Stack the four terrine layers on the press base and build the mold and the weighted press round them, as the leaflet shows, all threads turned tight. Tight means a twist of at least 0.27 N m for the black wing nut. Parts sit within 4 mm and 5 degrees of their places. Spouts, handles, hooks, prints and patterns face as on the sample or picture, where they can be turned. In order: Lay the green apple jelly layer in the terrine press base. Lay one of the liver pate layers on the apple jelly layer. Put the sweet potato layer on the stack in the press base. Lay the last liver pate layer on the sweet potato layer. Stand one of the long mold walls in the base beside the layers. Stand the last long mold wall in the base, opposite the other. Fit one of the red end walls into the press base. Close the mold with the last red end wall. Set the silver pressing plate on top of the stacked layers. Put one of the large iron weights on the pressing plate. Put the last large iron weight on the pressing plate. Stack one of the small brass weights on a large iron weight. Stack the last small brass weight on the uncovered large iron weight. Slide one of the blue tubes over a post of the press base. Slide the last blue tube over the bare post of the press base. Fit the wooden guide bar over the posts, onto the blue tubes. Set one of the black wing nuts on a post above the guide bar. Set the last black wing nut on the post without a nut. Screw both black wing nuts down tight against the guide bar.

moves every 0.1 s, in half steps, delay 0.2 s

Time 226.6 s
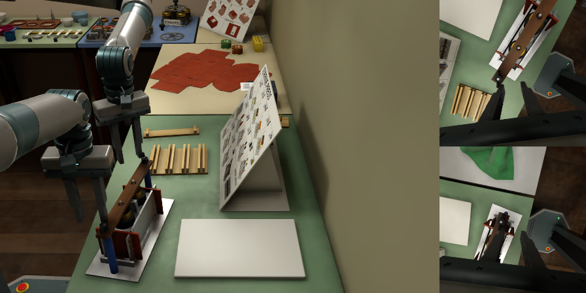C533 R432652414500600500400500495039e415556336 L441652472500600500415500447040e435565554

R512498438e469484461 L539498453
R496498434 L524498441
R474498443 L502498440
R459498461 L482498447
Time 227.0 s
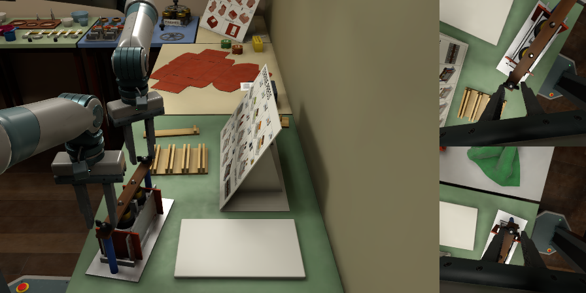C533 R436652405500600500400500495039e410554330 L449652467499600500415500447040e437565548

R450498486 L463498465e507500468
R448498508 L451498483e504498484
R453498533 L444498508e498500508
R464498551 L445498530e493504528
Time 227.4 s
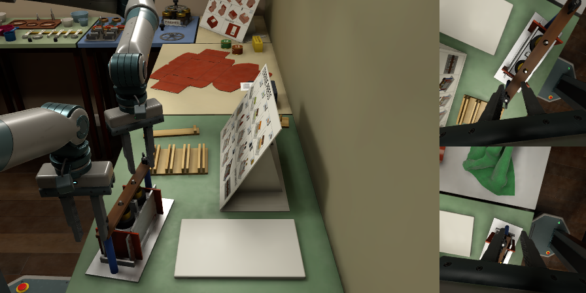C533 R430652400500600500400500495039e405554325 L445652459500600501415500447040e439565541

R484498565 L458498551e487506548
R502498568 L472498563e486500556
R522498561 L492500564
R535498543 L512500556
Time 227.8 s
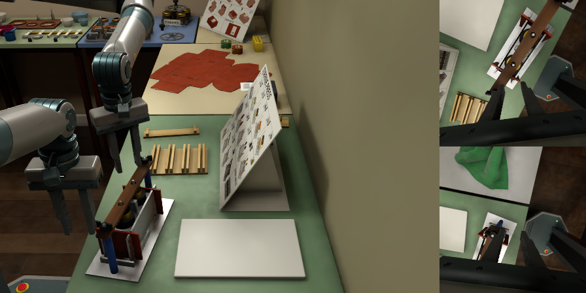C533 R426652407500600500400500495039e411556331 L438652464500600500415500448040e437565548

R545498517 L531498537
R548498493 L545498519
R541498469 L552498494
R530498451 L549498472
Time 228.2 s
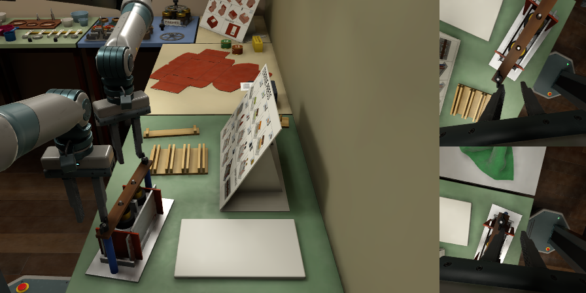C533 R432652414500600500400500495039e415556336 L441652472500600500415500448040e435564555

R512498440 L539498453
R496498434 L524498441
R474498443e461490455 L504498440
R459498459e469490467 L482498447
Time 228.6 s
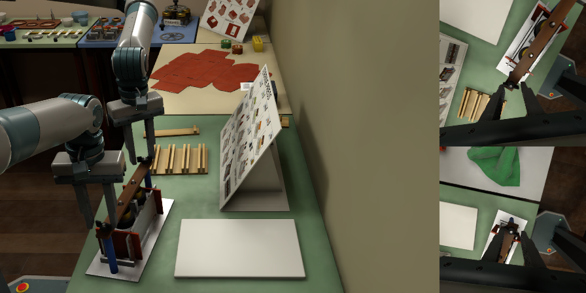C533 R436652405500600500400500495039e410555329 L449652467499600500415500447040e437564548

R450498486e481496481 L463498463
R448498510 L452498485
R453498533 L444498510
R466498551 L447498532
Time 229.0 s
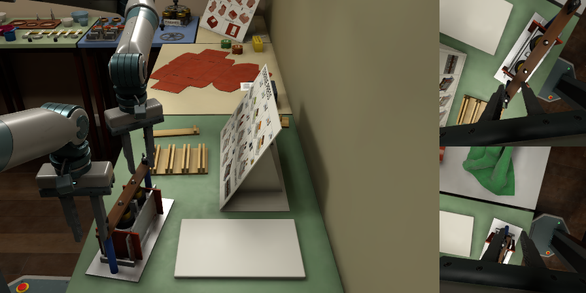C533 R431652400500600500400500495039e405554325 L446652459500600501415500447041e439565541

R484498565 L458498551
R502498568 L470498561e488494554
R520498559 L490500562e488490554
R535496543 L512498556
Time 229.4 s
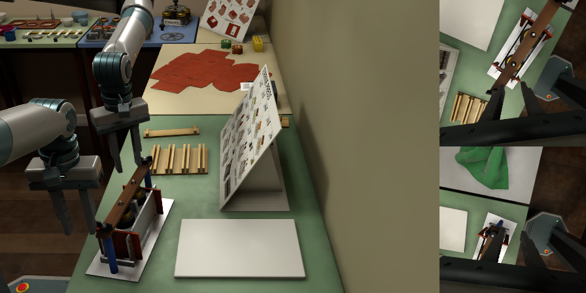C533 R426652409500600500400500495039e411557331 L438652465500600500415500448040e437566548

R545498517 L531498537
R548498493 L547498519
R541498469 L552498492
R530498451e479486473 L549498472
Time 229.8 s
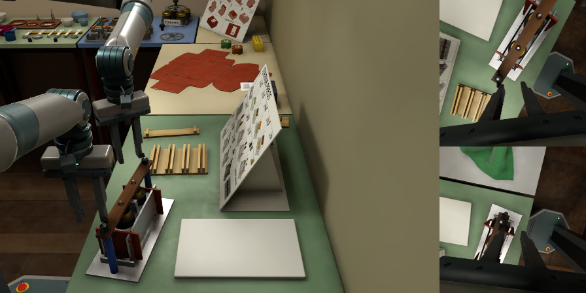C533 R432652414500600500400500495039e415557336 L442652472500600500415500448040e435564555

R512498440e469486461 L539498453
R496498434e463484455 L524498441
R474498443e461494457 L504498440
R459498459e467498467 L482498447
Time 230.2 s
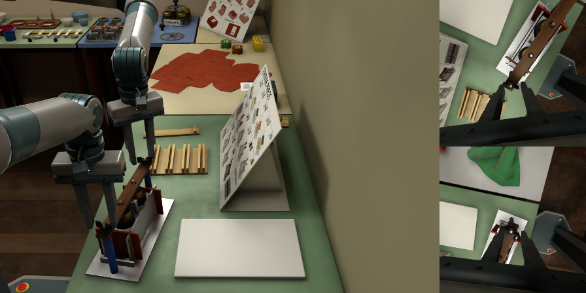C533 R437652406500600500400500495039e410554330 L449652468499600500415500447040e438564548

R450498486 L463498463
R448498508 L451498483
R453498533 L444498510
R464498553 L447498532
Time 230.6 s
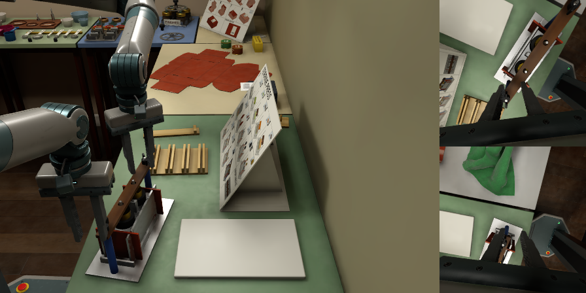C533 R430652400500600500400500495039e405554325 L445652459500600501415500447040e439565541

R484498565 L458498551
R502498570 L470498561
R522498559 L490498564e488488554
R535498543 L512498556
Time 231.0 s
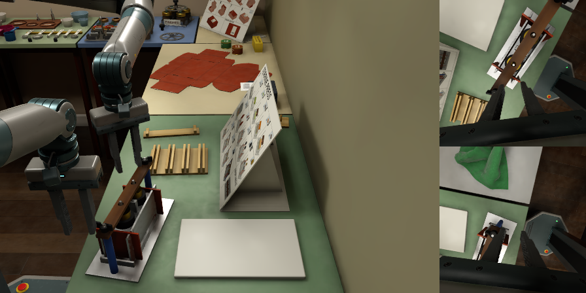C533 R426652409500600500400500495039e411557331 L438652465500600500415500448040e437566548

R545498517 L533498537
R546498493e506486504 L545500517
R535498469 L544500489
R519498453 L537498469
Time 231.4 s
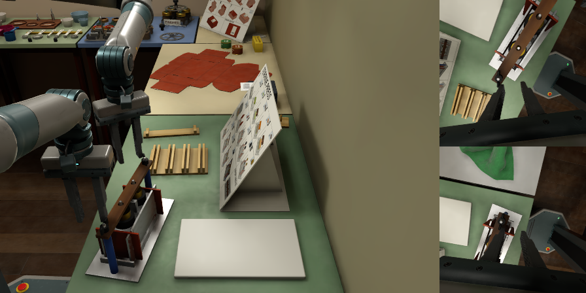C533 R431652414500600500400500495039e415557336 L441652472500600500415500448040e436564554

R505498460 L523498469
R501498474 L511498480
R508498490 L510498498
R512498498 L512498508
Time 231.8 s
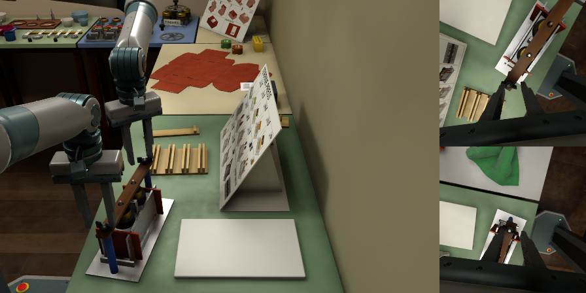C533 R435652408500600500400500495039e411555331 L447652469500600500415500447040e437564550

R512498504
hold
hold
R496498500500500500483 L498498502500500500482
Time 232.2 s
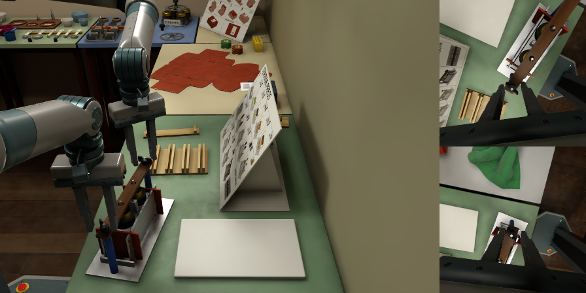C533 R437652407500600500400500495039e412555332 L449652469500600500415500447040e437563550

hold
hold
hold
hold
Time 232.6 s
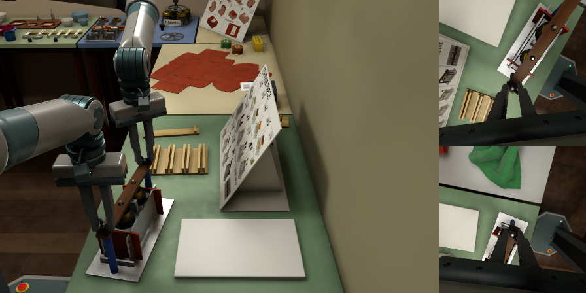C533 R437652407500600500400500495022e412555332 L449652469500600500415500447022e437563551

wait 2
L498498500500520500500
R498498502500502500500 L498498500500542500500
R498498502500516500500 L498498502500574500500
R498498502500536500500 L498498502500596498500e506480492
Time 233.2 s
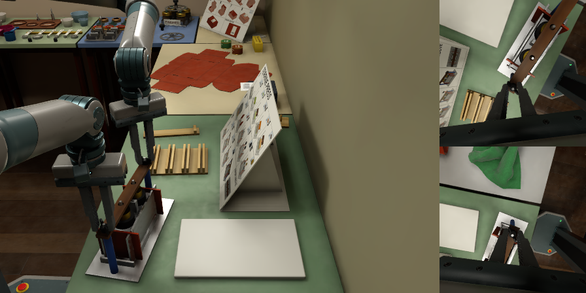C533 R437652407500600500400500496022e412555332 L449652469499600500408500460022e437563550

R498498500498562500500 L498498502500610498500
R496498500498582500500 L498498502500616500500
R496498500500594500500e496518500 L498498502500618500500
R496498502500596500500 L498498502500616500497
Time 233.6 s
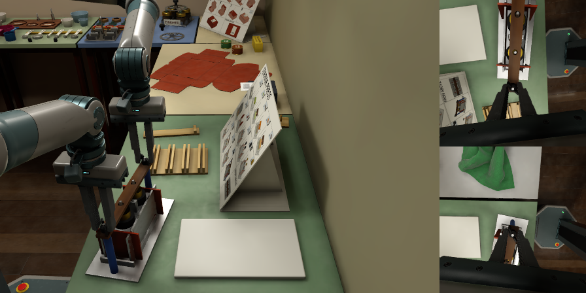C533 R437652407500600500405500532022e411557332 L449652469500600500403500523023e438560550

R496498500500584500500 L498498502500598500509
R496498500500568500500 L498498502500578500490
R496498500500542500500 L498498502500548500500
L498498502500526498505
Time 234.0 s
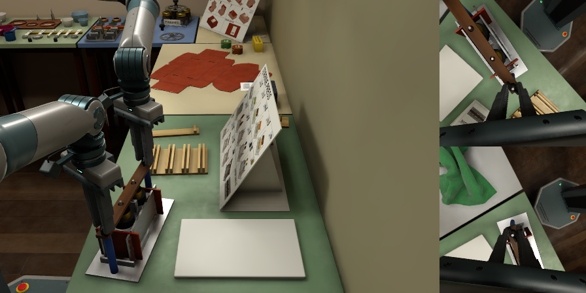C533 R437652407500600500427500568023e410559331 L449652469500600500426500567017e438557549

hold
hold
hold
hold
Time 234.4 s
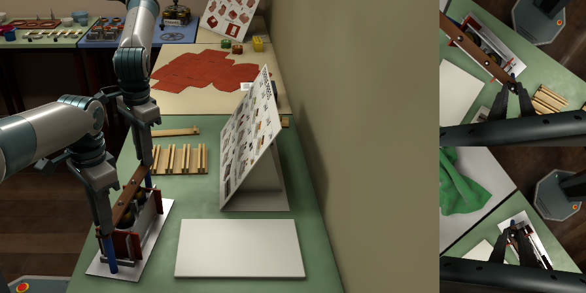C533 R437652407500600500433500574023e410560331 L449652469500600500434500575022e438557549

hold
L498498500500520500500e502494496
L498498500500546500500
L498498500500580500500
L498498500500604500500
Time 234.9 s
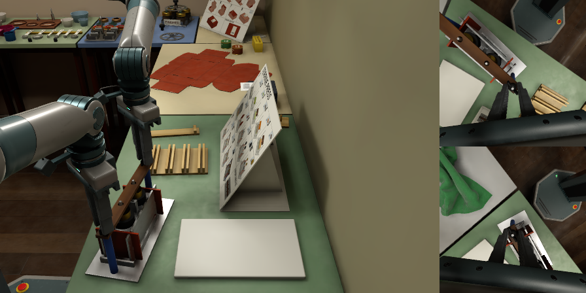C533 R437652407500600500433500574023e410560331 L449652469500600500442500581023e439556549

R498498500500500500500 L498498500500484500500
hold
hold
hold
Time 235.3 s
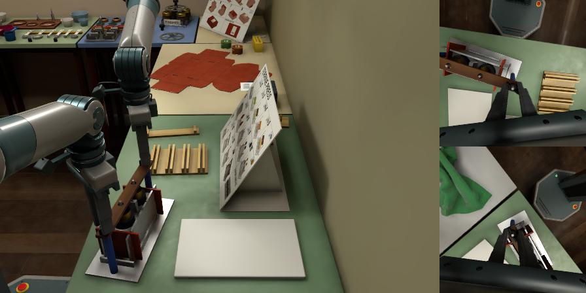C533 R437652407500600500432500574023e410560331 L449652469500600500457500590022e439556548

hold
L498498502500520500500e502492496
L498498502500542500500
L498498502500560500500
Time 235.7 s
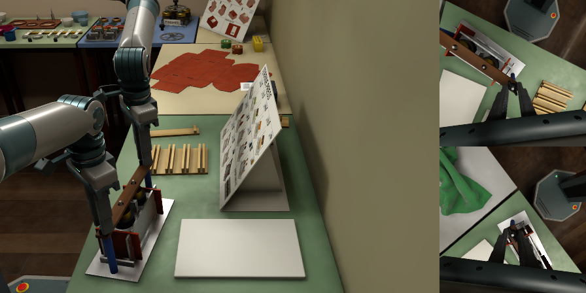C533 R437652407500600500432500574023e410560331 L449652469500600500447500585022e439556549

L496498500500560500500
L496498500500544500500
hold
hold
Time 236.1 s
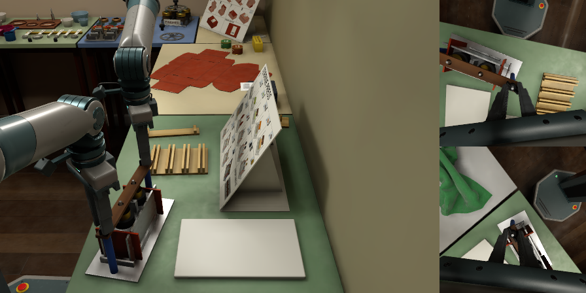C533 R437652407500600500432500574023e410560331 L449652469500600500476500597024e439555548

hold
hold
R498498502500514500500
R498498502500530500500
R498498500500554500500
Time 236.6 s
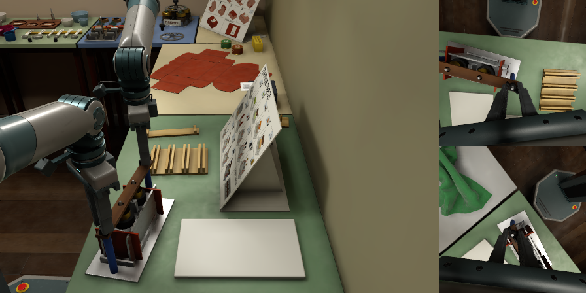C533 R437652407500600500432500574023e410560331 L449652469500600500478500597024e439555548

R498498500500570498500
R498498500500568498500
R498498502500558500500
R498498502500538500500
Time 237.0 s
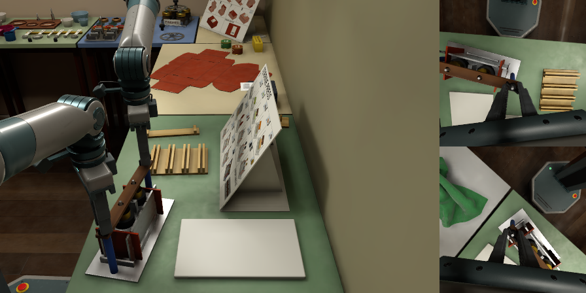C533 R437652407500600500460500592024e409562330 L449652469500600500478500598024e439555548

hold
hold
hold
hold
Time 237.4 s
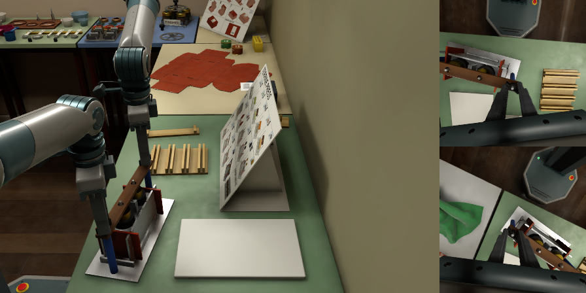C533 R437652407500600500472500596024e409563330 L449652469500600500478500598024e439555548

R498498502500496500516 L496498500500494500516
R498498500500486500500 L496498500500484500500
R498498500500486500500e506490504 L498498502500482500500
R498494500 L498494502
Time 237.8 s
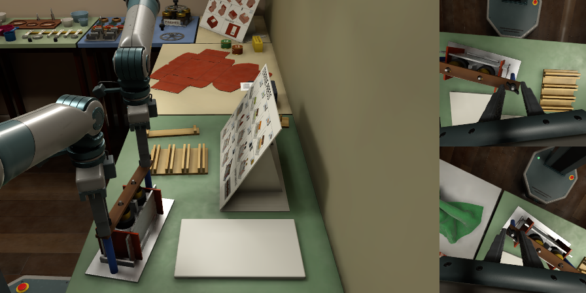C533 R437652407500600500467500595040e409563330 L449652469500600500473500596040e439555548

R498478502 L498480502
R496458502 L498460502
R496430498 L498430506e500454512
R494410488 L494408514e499436520
